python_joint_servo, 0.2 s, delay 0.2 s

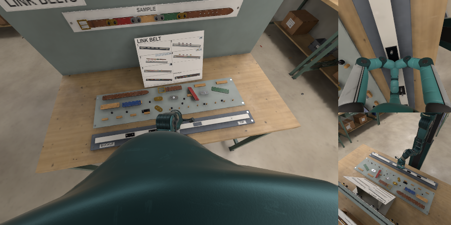R joints 7 -9 133 -20 -89 -152, 350 -68 16, 1 1 -100, -77 64 0, 0, tips 0 -8 136, 8 5 136, -7 4 135. Torso joints 695. Base. Head -8 62. Camera 93 -10 713, 46 -7 -89, -15 -99 0
arm.servo_j([0.116, -0.165, 2.328, -0.350, -1.545, -2.661])
arm.gripper.move(0.000)
arm.move_thumb(0.000, -0.008, 0.136)
arm.move_index(0.008, 0.005, 0.136)
arm.move_middle(-0.007, 0.004, 0.135)
torso.move(0.695)
base.move(0.000, 0.000, 0.000)
head.move(-0.146, 1.089)

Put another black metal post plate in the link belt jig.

arm.servo_j([0.168, -0.163, 2.332, -0.273, -1.548, -2.674])
arm.gripper.move(0.002)
arm.move_thumb(0.000, -0.010, 0.136)
arm.move_index(0.009, 0.005, 0.136)
arm.move_middle(-0.008, 0.004, 0.135)
